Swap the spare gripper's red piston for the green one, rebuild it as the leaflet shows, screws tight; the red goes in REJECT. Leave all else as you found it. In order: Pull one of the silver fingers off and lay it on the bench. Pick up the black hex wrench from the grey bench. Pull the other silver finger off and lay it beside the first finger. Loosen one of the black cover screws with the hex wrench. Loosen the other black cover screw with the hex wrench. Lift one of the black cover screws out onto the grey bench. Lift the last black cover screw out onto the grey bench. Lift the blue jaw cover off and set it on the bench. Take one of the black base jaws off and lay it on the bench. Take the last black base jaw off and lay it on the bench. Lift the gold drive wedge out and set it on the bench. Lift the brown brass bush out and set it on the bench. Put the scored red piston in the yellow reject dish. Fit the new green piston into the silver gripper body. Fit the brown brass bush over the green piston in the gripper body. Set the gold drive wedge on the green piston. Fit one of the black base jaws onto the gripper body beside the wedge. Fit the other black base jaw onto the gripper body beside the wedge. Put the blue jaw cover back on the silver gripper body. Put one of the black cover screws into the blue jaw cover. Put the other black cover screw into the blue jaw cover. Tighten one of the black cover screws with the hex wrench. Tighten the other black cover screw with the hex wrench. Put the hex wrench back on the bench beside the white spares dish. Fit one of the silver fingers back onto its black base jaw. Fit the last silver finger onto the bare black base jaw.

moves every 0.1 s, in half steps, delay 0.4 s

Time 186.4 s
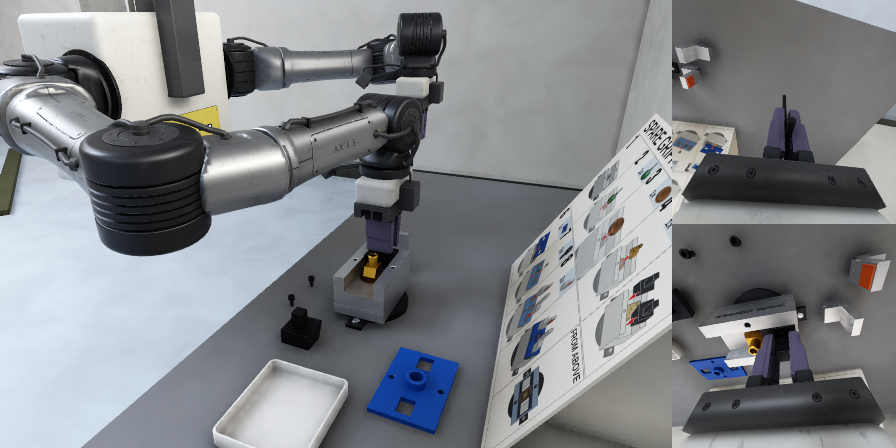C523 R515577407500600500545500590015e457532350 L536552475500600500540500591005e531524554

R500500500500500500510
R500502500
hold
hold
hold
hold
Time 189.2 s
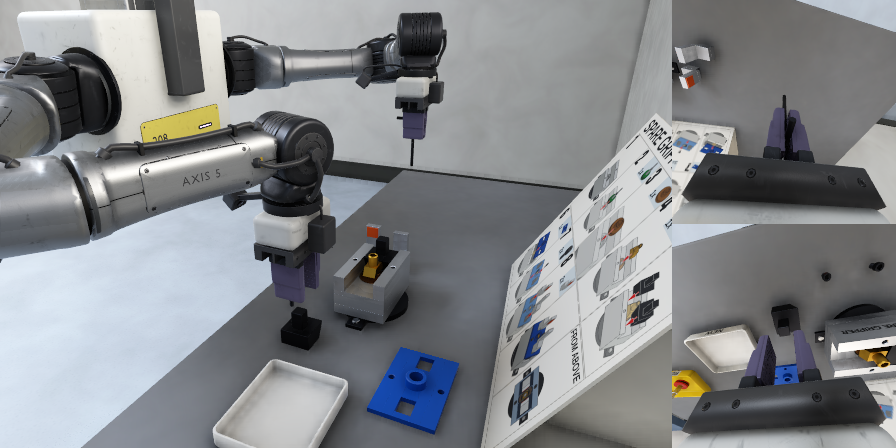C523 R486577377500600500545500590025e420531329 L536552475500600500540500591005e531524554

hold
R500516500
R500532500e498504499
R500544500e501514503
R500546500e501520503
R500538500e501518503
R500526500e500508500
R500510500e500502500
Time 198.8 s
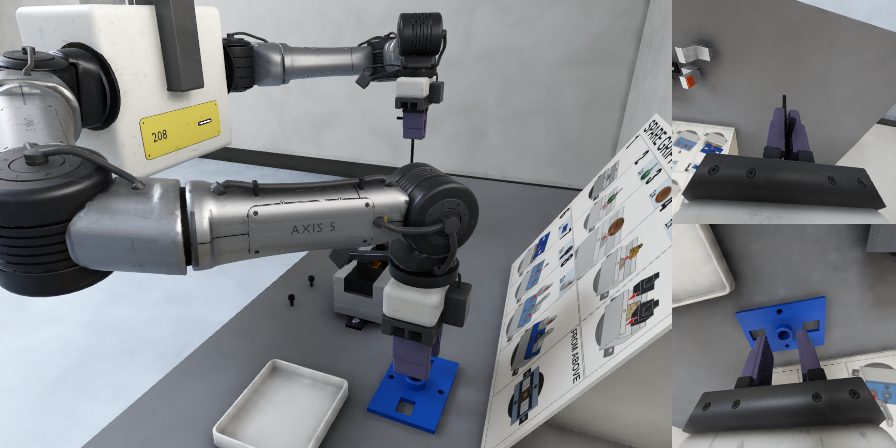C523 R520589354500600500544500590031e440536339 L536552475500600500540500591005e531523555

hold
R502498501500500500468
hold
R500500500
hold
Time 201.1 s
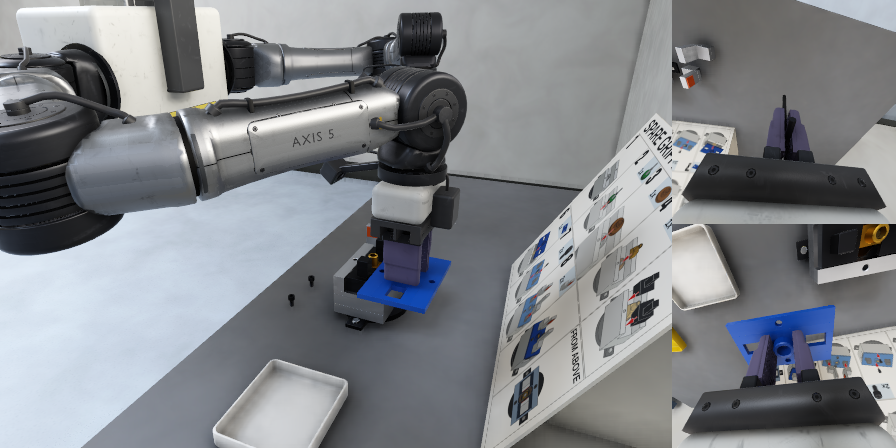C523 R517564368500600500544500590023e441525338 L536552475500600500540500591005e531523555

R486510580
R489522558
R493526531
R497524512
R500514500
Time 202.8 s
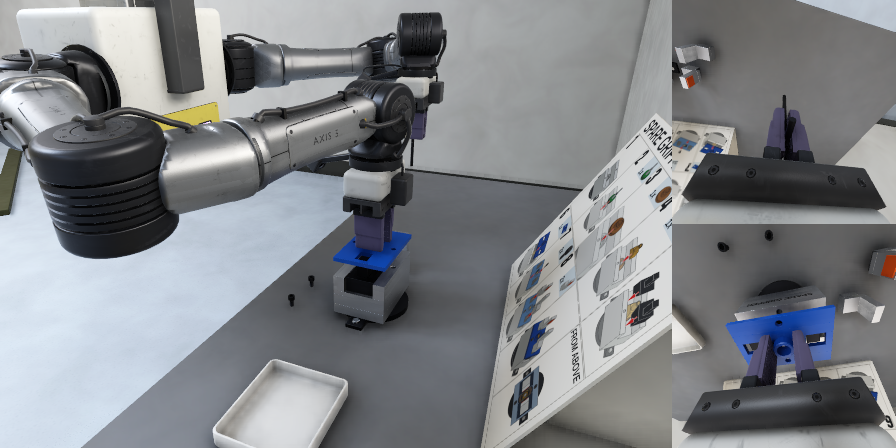C523 R511571399500600500544500590023e451530345 L536552475500600500540500591005e531523554

R501510498
R500510500
R500510500
R500510500
R500506500
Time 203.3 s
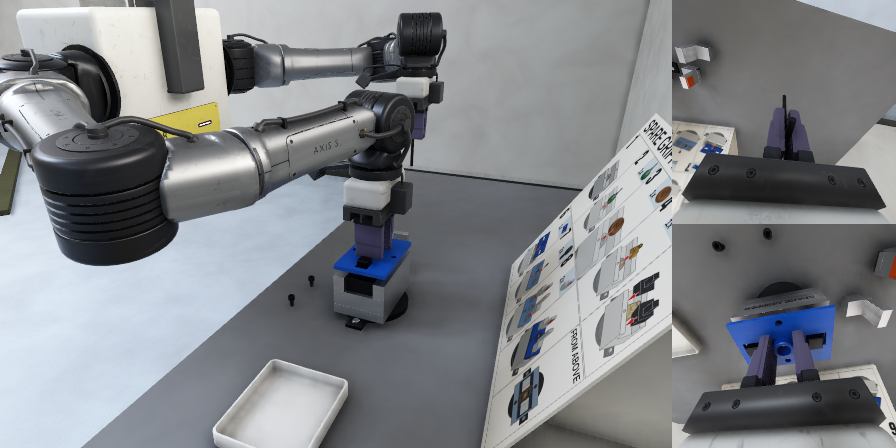C523 R511575399500600500544500590023e450532345 L536552475500600500540500591005e531523554

hold
hold
R500500500500500500510
R500500500500500500509
hold
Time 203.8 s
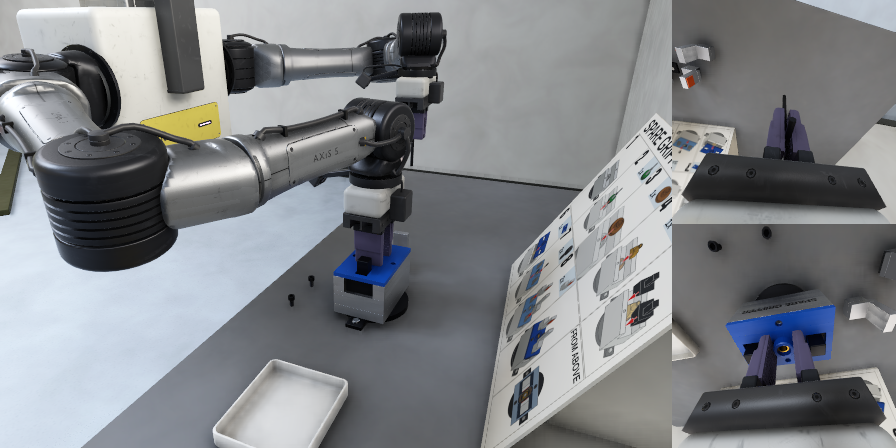C523 R511577399500600500544500590023e450533345 L536552475500600500540500591005e531523554

hold
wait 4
R500480500
R496462502500500500487
R477454512
R454464524
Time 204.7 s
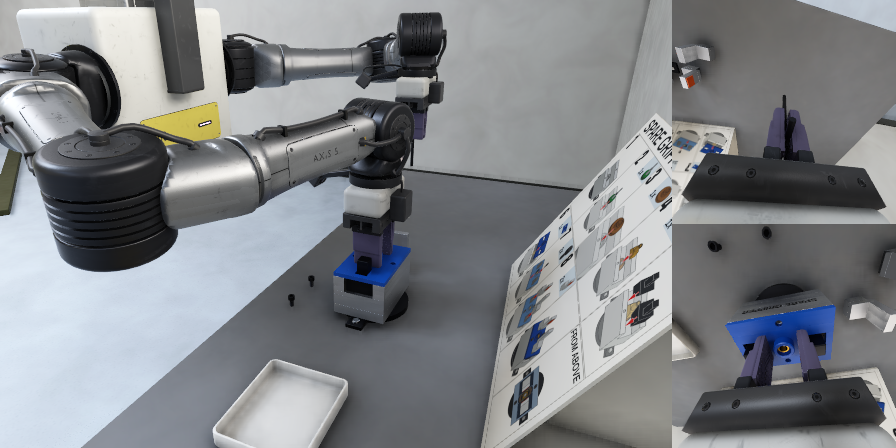C523 R511577399500600500544500590032e450533345 L536552475500600500540500591005e531523554

R431478534
R418496540e480496486
R425516537500500500500
R441532530
R464550518
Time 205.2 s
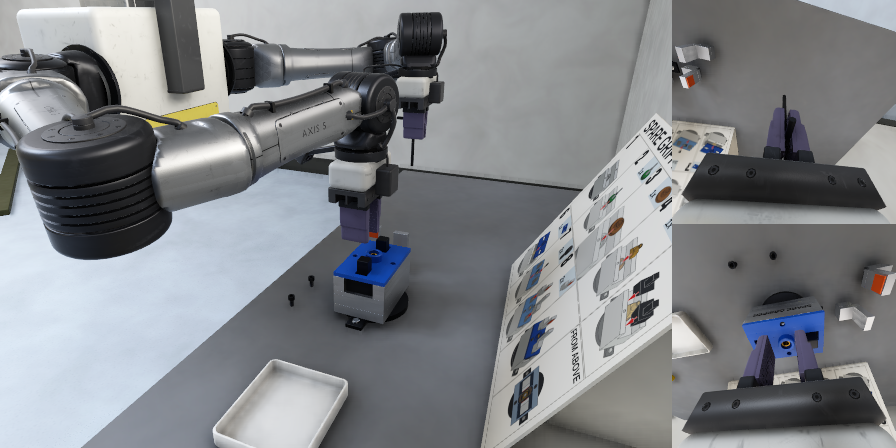C523 R503568403500600500544500590019e448529343 L536552475500600500540500591005e531523554

R483558509
R495550504
R499532502
R500514500
hold
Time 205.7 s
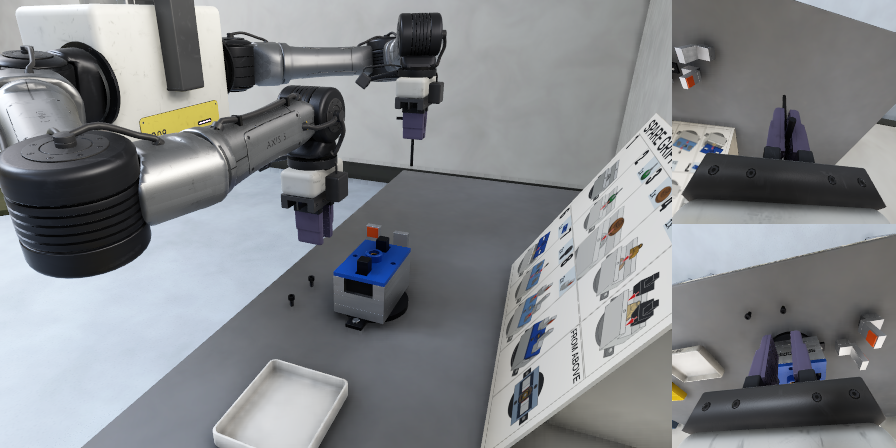C523 R490575410500600500544500590019e445532341 L536552475500600500540500591005e531523555

R501500498
hold
hold
hold
hold
R500516500
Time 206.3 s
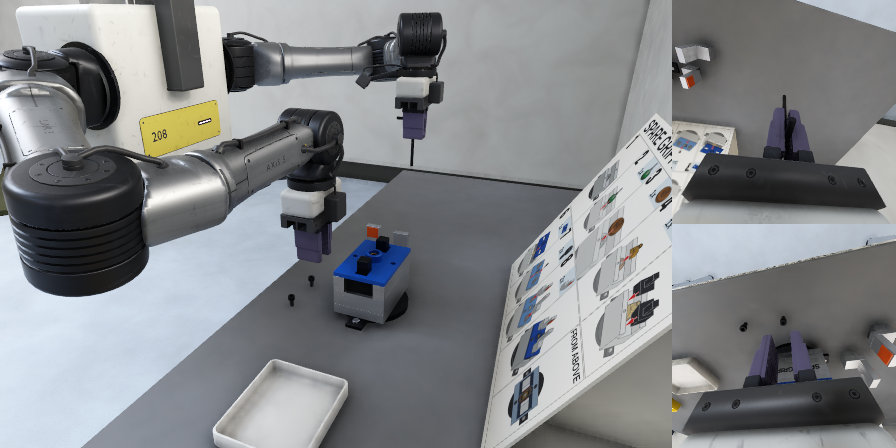C523 R490581410500600500544500590019e445536342 L536552475500600500540500591005e531523555

R500532500
R500544500
R500546500
R500538500
R500524500
R500510500
R500504500
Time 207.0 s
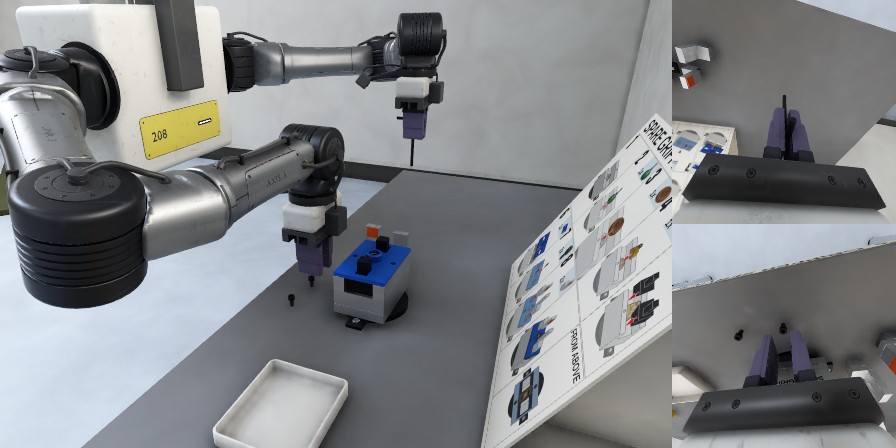C523 R490588410500600500545500590019e444540342 L536552475500600500540500591005e531523555

hold
R500500500500500500481
hold
hold
hold
hold
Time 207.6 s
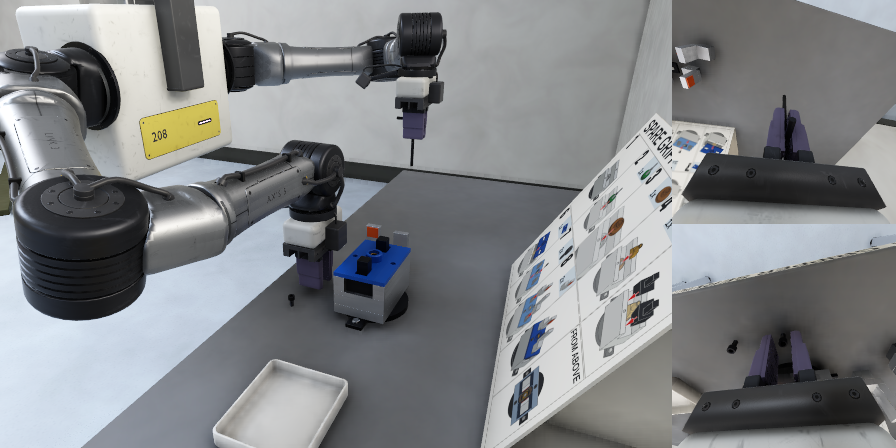C523 R490592410500600500545500590019e443543343 L536552475500600500540500591005e531523555

hold
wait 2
R500476500
R500448500e506464494
R503418499
R506404497
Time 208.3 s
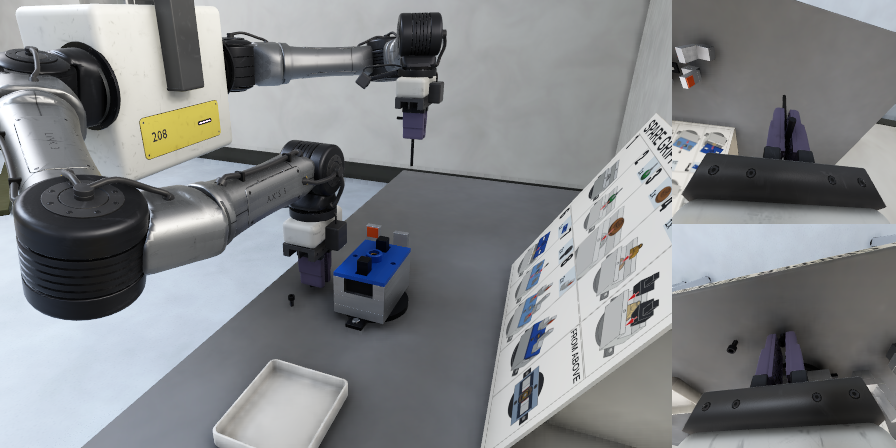C523 R490592410500600500545500590008e443543343 L536552475500600500540500591005e531523555

R519410491
R539430481
R562458469
R582478460
R595492454
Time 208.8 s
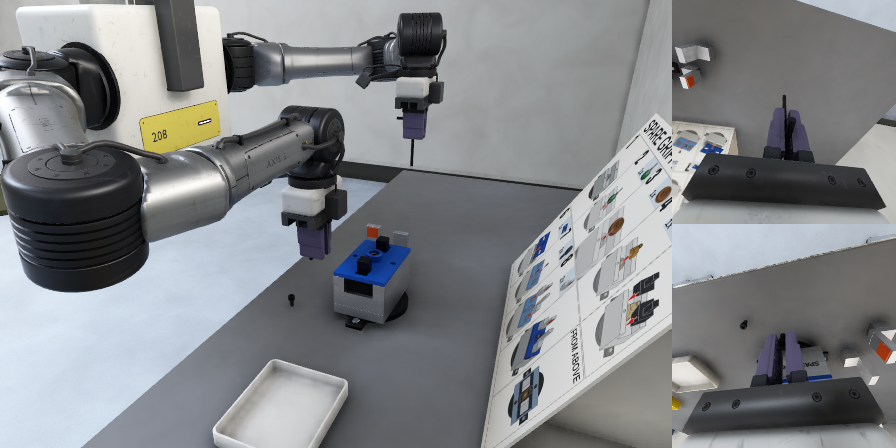C523 R490577409500600500545500590008e445534342 L536552475500600500540500591005e531523555

R597500453
R581516462
R556530472e519506516
R527534486
R510528494
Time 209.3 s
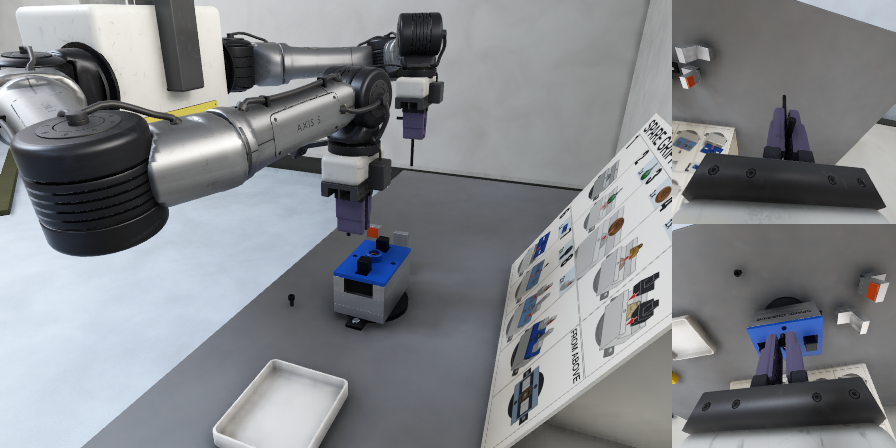C523 R510567400499600500545500590008e451528345 L536552475500600500540500591005e531523555

R503516499
R500506500
R500502500
hold
hold
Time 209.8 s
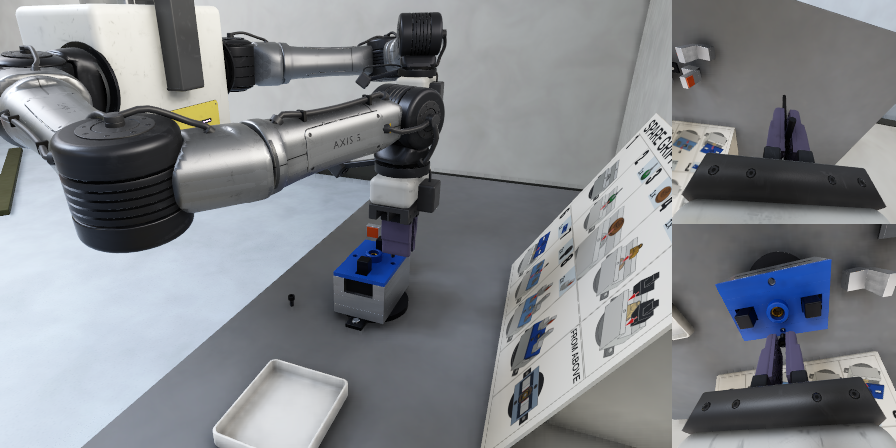C523 R520572395500600500545500590008e453530347 L536552475500600500540500591005e531523555

R500504500
R500510500
R500512500
R500508500
R500506500
R500506500
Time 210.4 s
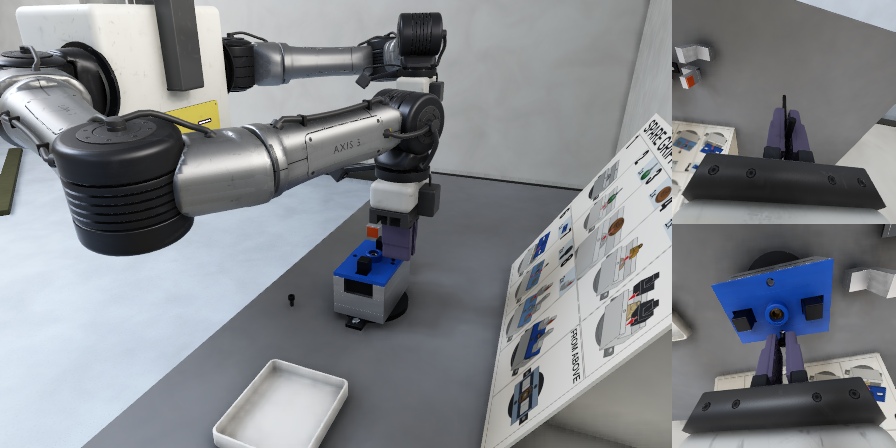C523 R520574395500600500545500590008e453531347 L536552475500600500540500591005e531523555

R500506500
hold
hold
R500502500500500500510
hold
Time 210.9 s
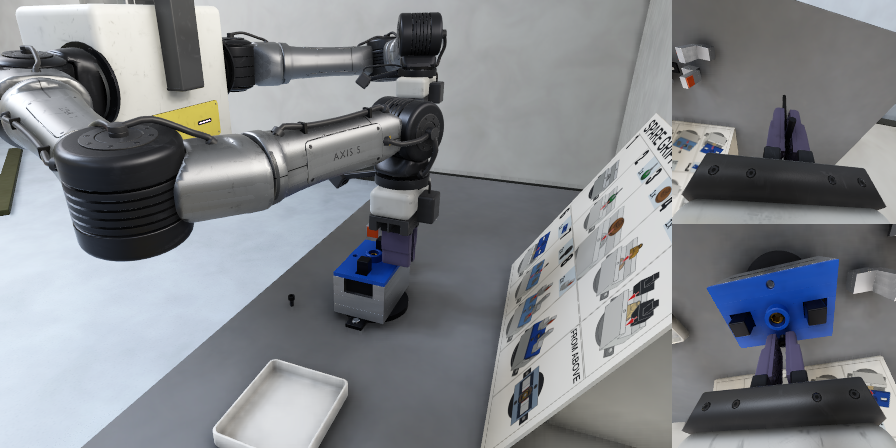C523 R520576395500600500545500590008e453532347 L536552475500600500540500591005e531523555

hold
hold
hold
hold
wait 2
R497478501
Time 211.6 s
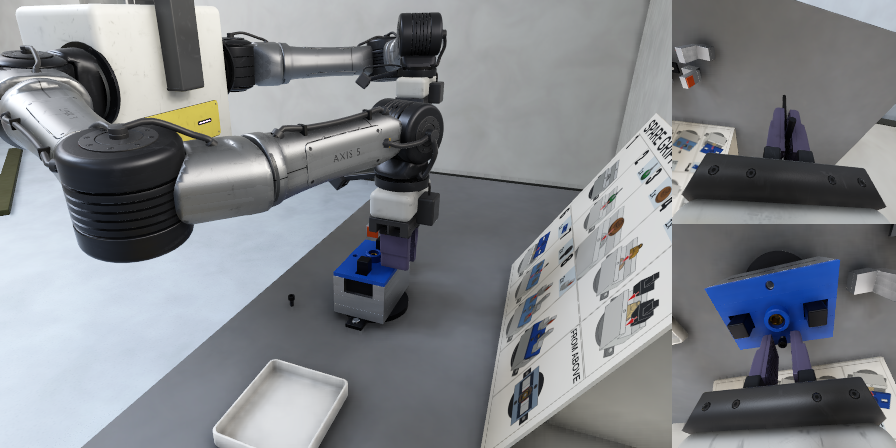C523 R520576395500600500544500590018e453532347 L536552475500600500540500591005e531523555

R492458502
R467454501
R435468504
R408482506
R395494508e443496462
R393500509e439498462
R394504507e440498467
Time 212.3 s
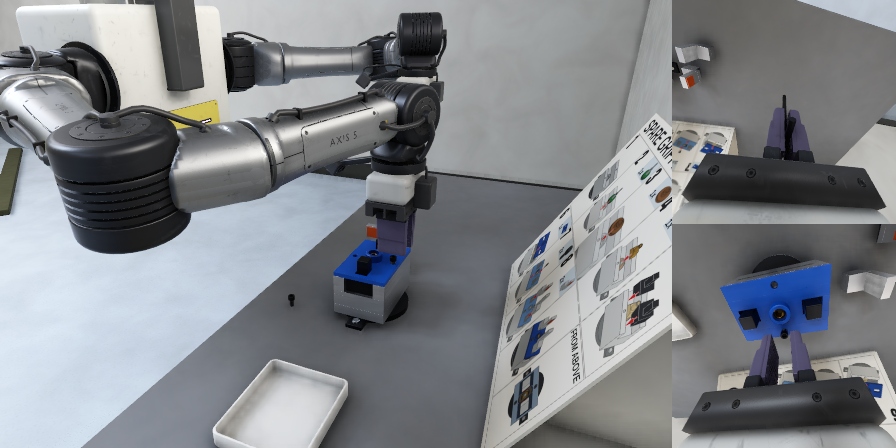C523 R517570395500600500544500590018e452529346 L536552475500600500540500591005e531523555

R403514508
R417528507
R449548505
R476560502
R495552501
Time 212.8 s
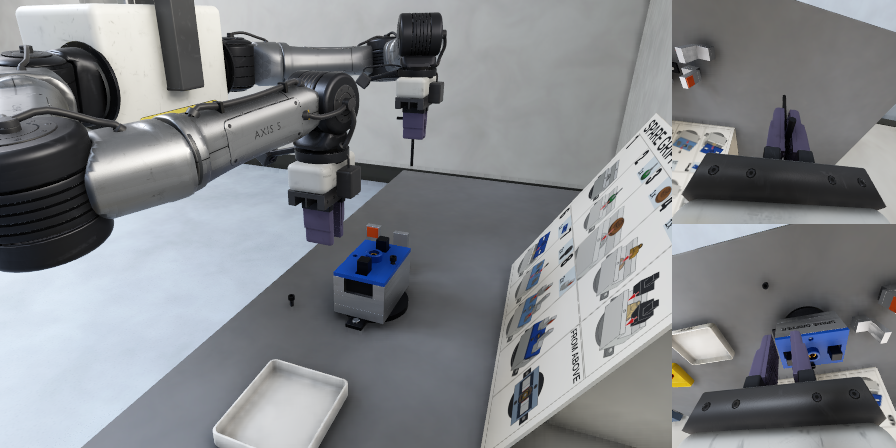C523 R489568397501600499544500590018e434528335 L536552475500600500540500591005e531522555

R497534501
R500516500
hold
hold
hold
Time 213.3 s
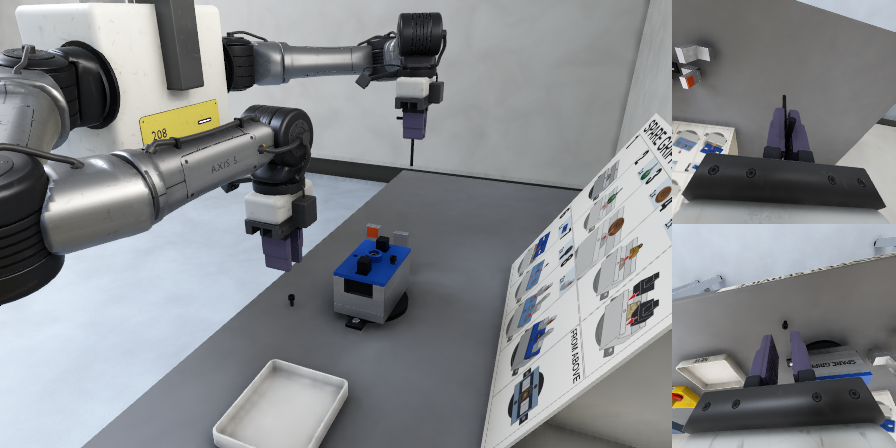C523 R479579398500600500544500590018e430534333 L536552475500600500540500591005e531522555

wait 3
R500516500
R500532500
R500544500
R500546500
R500538500
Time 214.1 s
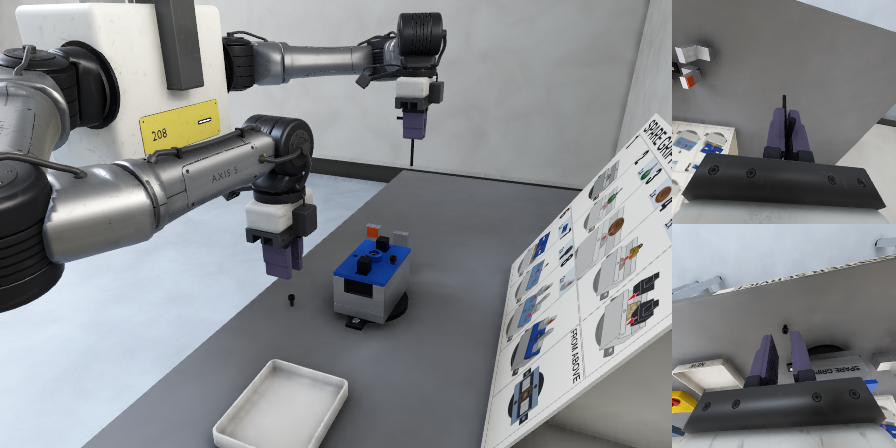C523 R479581398500600500544500590018e429535334 L536552475500600500540500591005e531522555

R499524502
R500512500
hold
hold
R500500500500500500481
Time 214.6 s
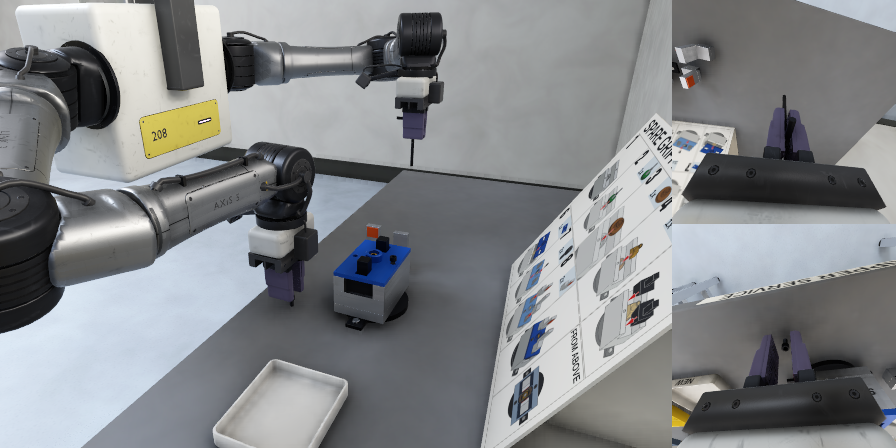C523 R479591398500600500545500590018e429541334 L536552475500600500540500591005e531522555

hold
hold
hold
hold
hold
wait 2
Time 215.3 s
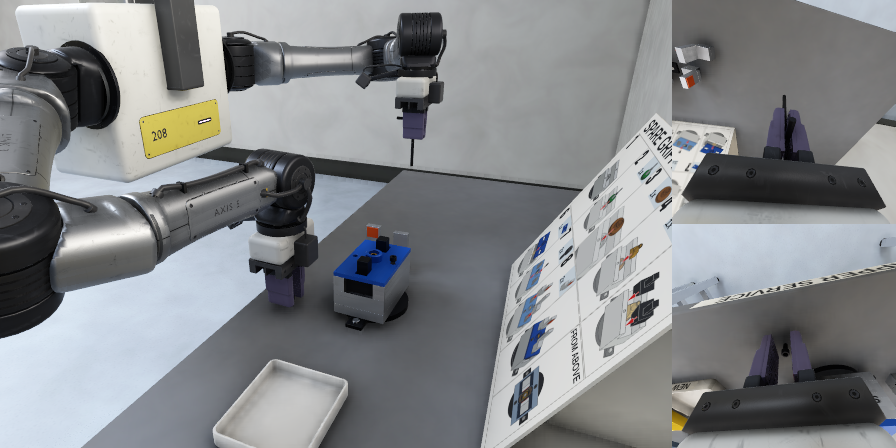C523 R479592398500600500544500590010e429541334 L536552475500600500540500591005e531522555

R500478500
R500454500e506472497
R501428498e505456491
R503414499
R512416503
R526428506
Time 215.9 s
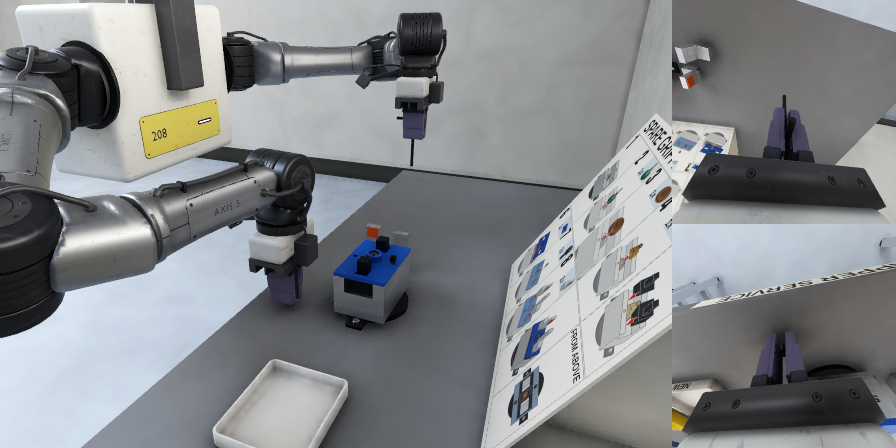C523 R479590398500600500544500590008e429539334 L536552475500600500540500591005e531522555

R547448511
R564466514
R579486516
R585498517
R568516515
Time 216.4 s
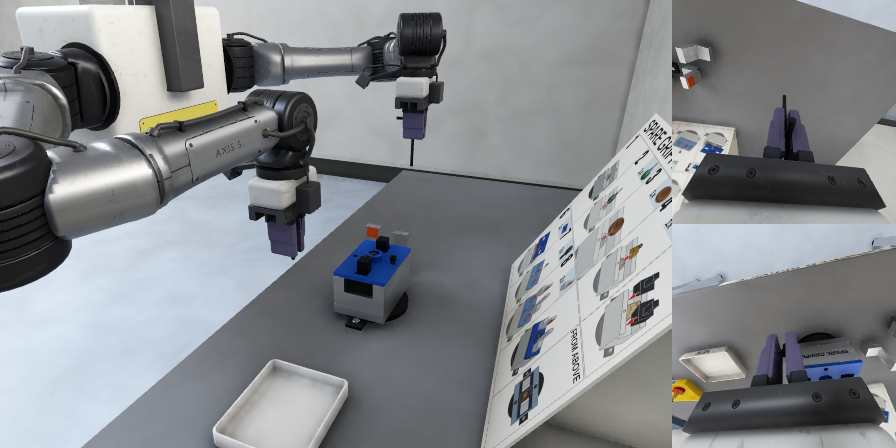C523 R482571398500600500544500590008e432530334 L536552475500600500540500591005e531523555

R545530510
R520534505
R506526501
R501514498
hold
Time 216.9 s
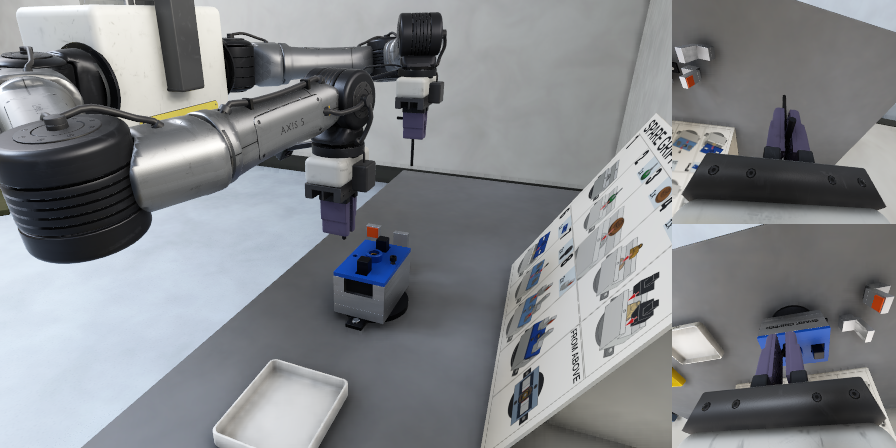C523 R501569403500600500545500590008e447530343 L536552475500600500540500591005e531523555

hold
hold
R500502500
R500508500
R500510500
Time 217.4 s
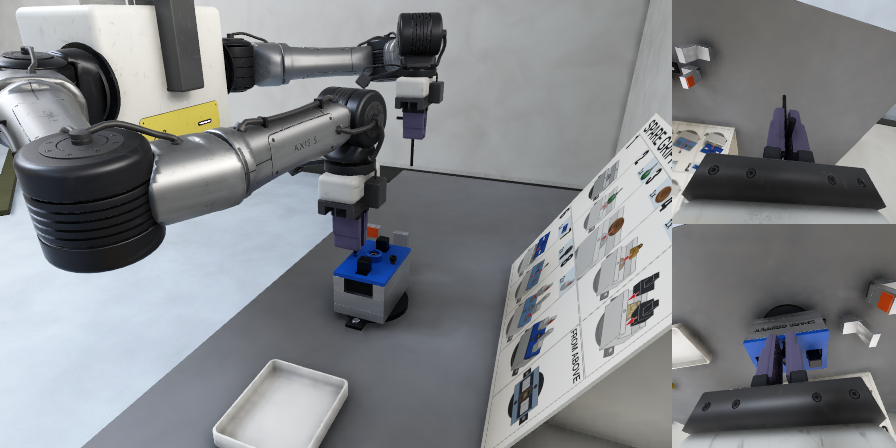C523 R503573403500600500544500590008e448532343 L536552475500600500540500591005e531523555

R500510500
R500508500
R500508500
R500506500
hold
R500502500
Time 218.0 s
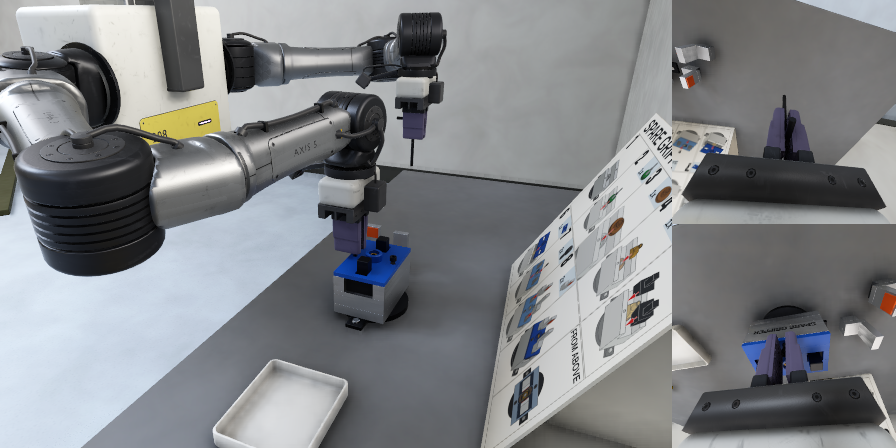C523 R503575403500600500544500590008e448533343 L536552475500600500540500591005e531523555

hold
hold
R500502500500500500511
hold
hold
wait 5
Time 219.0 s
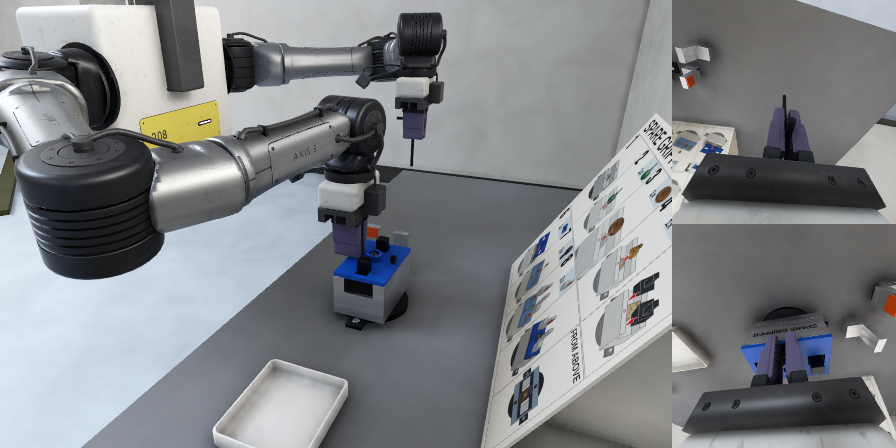C523 R503576403500600500544500590008e448533343 L536552475500600500540500591005e531523555

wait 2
R500476500e503478499
R498452496
R491440476
R479444453502498501500
R465454426
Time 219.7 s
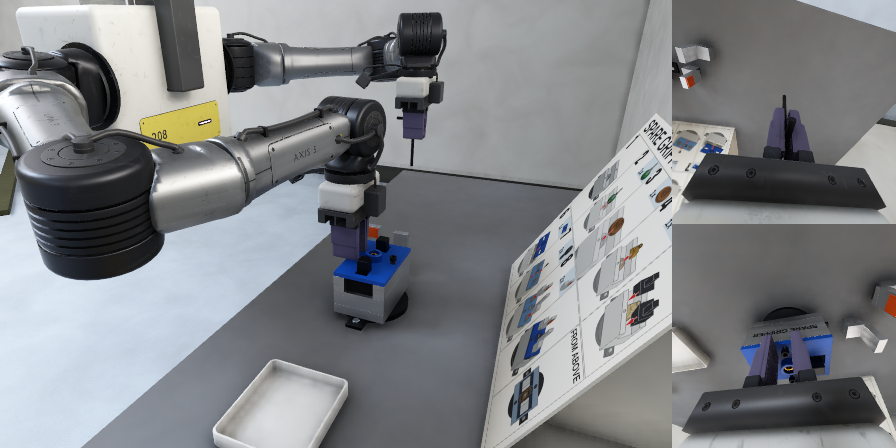C523 R503576403500600500544500590019e448532343 L536552475500600500540500591005e531523555

R456468409500498500500 L498500496500498500500
R454476401 L494502478500490500500
R456476402500498500500 L489502452500480500500
R456476402 L483502423500466500500
R455476399499498502500 L479502402500456500500
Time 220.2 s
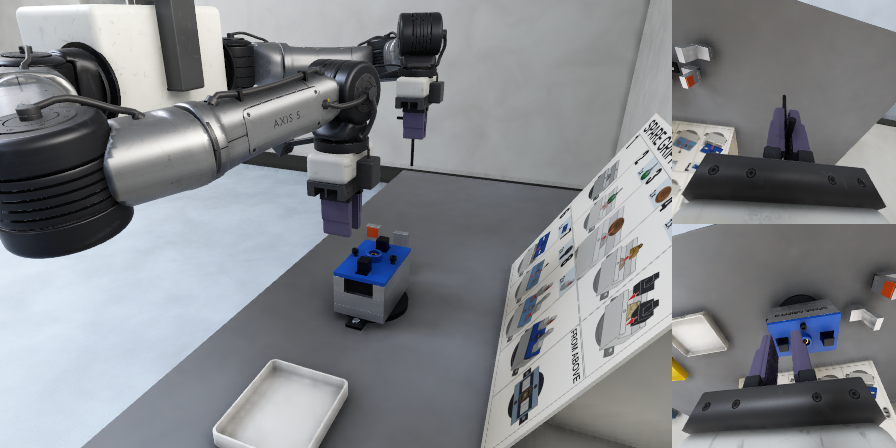C523 R499564394500600500544500590019e440526338 L536552475500600500540500591005e531523555

R455478399499498502500 L477502394500452500500
R456476402500498500500e420484483 L475502392500452500500
R460480414500498500500e431486487 L476504395500452500500
R465482426e443490494 L476504395500452500500
R476488446 L476502395498452499500
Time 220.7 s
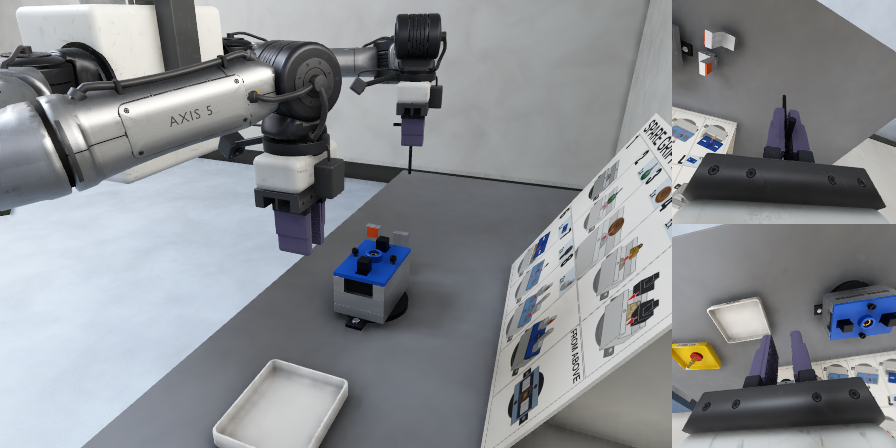C523 R487557369500600500542500591019e417524328 L533552460500600500519500598005e534523540

R487492467 L476502395498452499500e485490399
R494498487 L477504394498452499500
R498500496 L477504394498452499500
L476504395500452500500
R500500500 L477504398500454500500
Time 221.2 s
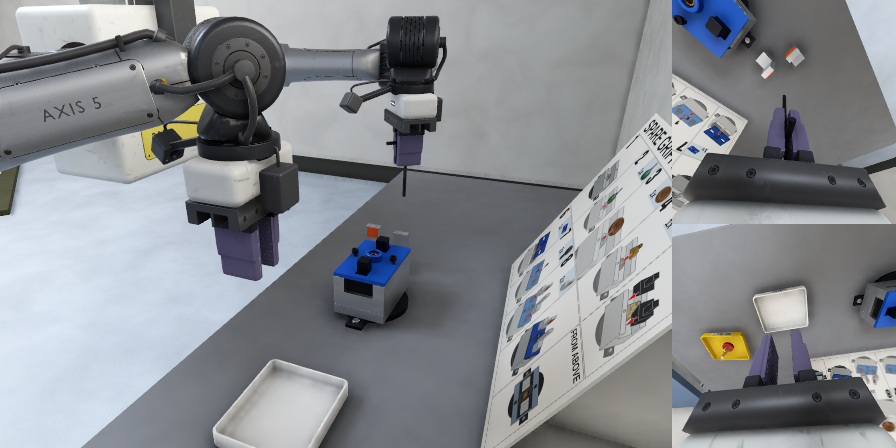C523 R477552347500600500541500591019e400521325 L526553430500600500471500596005e533521507

L480512412498460499500
L486522434498470499500
L493528465498482499500
R501500503500498500500 L498526487
L501516498
